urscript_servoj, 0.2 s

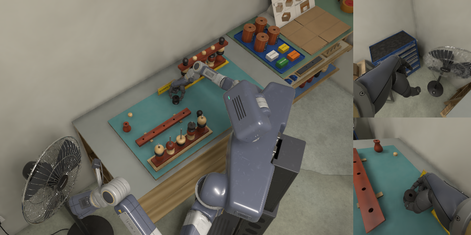R joints 70 54 -71 37 99 -61 -50, 499 -476 59, -4 40 -91, 100 10 0, 24, tips 15 19 124, 15 72 125, 6 44 74, -10 40 66, -21 40 59. L joints 80 99 -59 100 78 -85 74, 497 383 495, 29 -29 -91, -70 -71 0, 37, tips 15 -11 124, 15 -83 126, 6 -43 74, -10 -40 66, -21 -39 59. Torso joints 686. Base. Camera 31 686 1650, 21 -53 -82, -93 -38 1
servoj([1.2260, 0.9398, -1.2421, 0.6541, 1.7344, -1.0694, -0.8675]) # right
rq_move(192) # right
set_thumb([0.015, 0.019, 0.124]) # right
set_index([0.015, 0.072, 0.125]) # right
set_middle([0.006, 0.044, 0.074]) # right
set_ring([-0.010, 0.040, 0.066]) # right
set_little([-0.021, 0.040, 0.059]) # right
servoj([1.3986, 1.7223, -1.0300, 1.7467, 1.3549, -1.4780, 1.2919]) # left
rq_move(156) # left
set_thumb([0.015, -0.011, 0.124]) # left
set_index([0.015, -0.083, 0.126]) # left
set_middle([0.006, -0.043, 0.074]) # left
set_ring([-0.010, -0.040, 0.066]) # left
set_little([-0.021, -0.039, 0.059]) # left
set_torso([0.686])
set_base([0.000, 0.000, 0.0000])

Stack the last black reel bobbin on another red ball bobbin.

rq_move(234) # right
set_thumb([0.016, 0.033, 0.122]) # right
set_index([0.016, 0.060, 0.123]) # right
set_middle([0.006, 0.044, 0.071]) # right
set_ring([-0.010, 0.040, 0.063]) # right
set_little([-0.020, 0.040, 0.056]) # right
set_ring([-0.010, -0.041, 0.066]) # left
set_base([0.000, 0.000, 0.0001])
